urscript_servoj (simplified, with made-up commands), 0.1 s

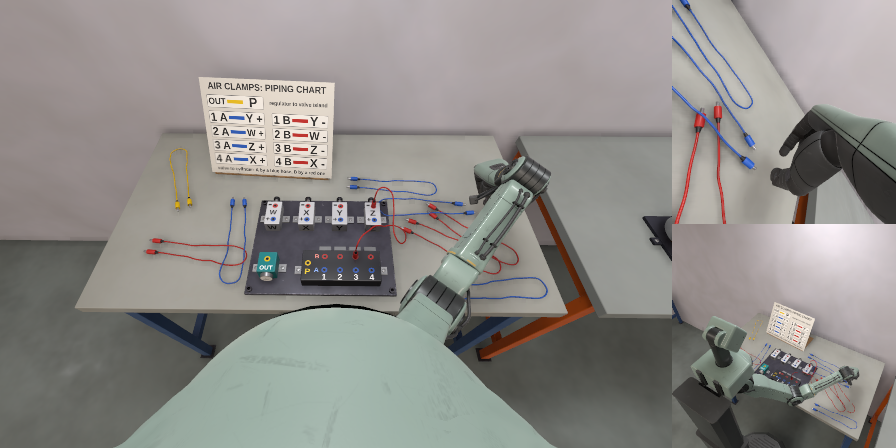R joints 41 36 75 17 -73 -51, 668 -437 92, 5 -31 -95, 100 9 2, 12, tips 19 34 148, 21 76 150, 8 52 89, -13 48 79. Torso joints 673. Base. Head 0 56. Camera 101 0 782, 56 0 -83, 0 -100 0
servoj([0.7156, 0.6365, 1.3087, 0.2921, -1.2727, -0.8934])
rq_move(229)
set_thumb([0.019, 0.034, 0.148])
set_index([0.021, 0.076, 0.150])
set_middle([0.008, 0.052, 0.089])
set_ring([-0.013, 0.048, 0.079])
set_torso([0.673])
set_base([0.000, 0.000, 0.0000])
set_head([0.0014, 0.9773])

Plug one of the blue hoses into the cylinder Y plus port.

servoj([0.7121, 0.6308, 1.3148, 0.2848, -1.2674, -0.8941])
rq_move(240)
set_thumb([0.020, 0.041, 0.147])
set_index([0.022, 0.071, 0.149])
set_middle([0.008, 0.052, 0.088])
set_ring([-0.013, 0.048, 0.078])
set_base([0.000, 0.000, 0.0001])
